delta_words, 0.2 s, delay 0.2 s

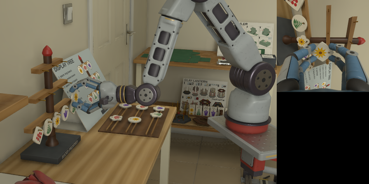R -204 400 1216, -97 11 20, -11 -99 2, 33, tips 19 -25 146, 18 23 146, -18 23 146, -18 -25 146. Base. Camera 614, 1 30 95, 100 -2 0

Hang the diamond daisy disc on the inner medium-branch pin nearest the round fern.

R left 26 up 7 near 16 tipaway 1 cw 1 tipleft 6 close 15t500506498i500489497m500489496r500511496 B500500500
